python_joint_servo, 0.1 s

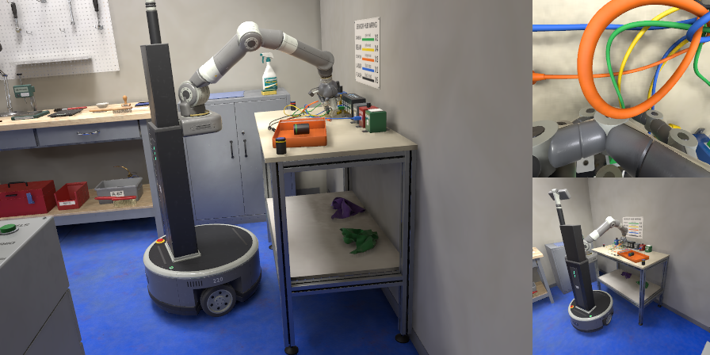R joints 49 49 49 83 -37 60 -105, 721 -123 885, 23 27 -94, 5 96 28, 16, tips 0 -17 167, 30 -53 61, 0 23 178, -30 -54 60. Torso joints 661. Base. Camera -406 -2128 1274, 33 89 -30, 93 -37 -8
arm.servo_j([0.850, 0.856, 0.847, 1.451, -0.641, 1.046, -1.829])
arm.gripper.move(0.016)
arm.move_thumb(0.000, -0.017, 0.167)
arm.move_index(0.030, -0.053, 0.061)
arm.move_middle(0.000, 0.023, 0.178)
arm.move_ring(-0.030, -0.054, 0.060)
torso.move(0.661)
base.move(0.000, 0.000, 0.000)

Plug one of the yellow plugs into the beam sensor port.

arm.servo_j([0.849, 0.863, 0.841, 1.457, -0.641, 1.028, -1.824])
arm.move_thumb(0.000, -0.018, 0.167)
arm.move_index(0.030, -0.052, 0.061)
arm.move_ring(-0.030, -0.053, 0.060)
